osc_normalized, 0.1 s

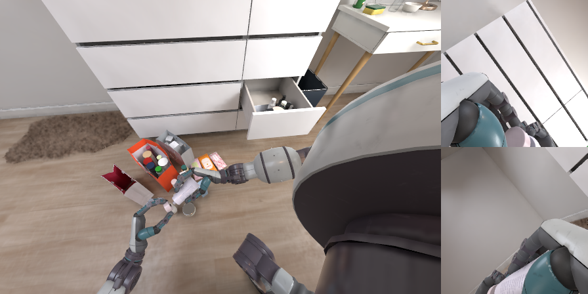R 522 -113 425, 8 98 -17, 96 -4 26, 38, tips 22 27 153, 30 85 154, 6 87 155. L 539 -28 413, -30 -95 11, -93 27 -24, 32, tips 21 -30 153, 29 -83 154, 6 -81 154. Camera 284 -57 1024, 36 -45 -82, -78 -62 0

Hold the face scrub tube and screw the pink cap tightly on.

[0.000, 0.000, 0.000, 0.000, 0.000, 0.000, 0.62, 0.000, 0.000, 0.000, 0.000, 0.000, 0.000, 0.000, 0.000, 0.000, 0.002, -0.016, 0.003, 0.000, 0.000, 0.000, 0.72, 0.000, 0.000, 0.000, 0.000, 0.000, 0.000, 0.000, 0.000, 0.000]
